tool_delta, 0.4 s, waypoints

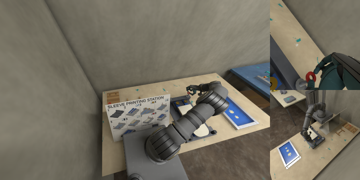R 484 637 497, -1 100 0, -38 0 92, 9, tips 15 23 91, 15 53 92, 5 37 55. Base. Camera 737, 0 77 64, 100 0 0

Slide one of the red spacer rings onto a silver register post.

R498499502500500500496t500503499i500497498m500500501 B501501500
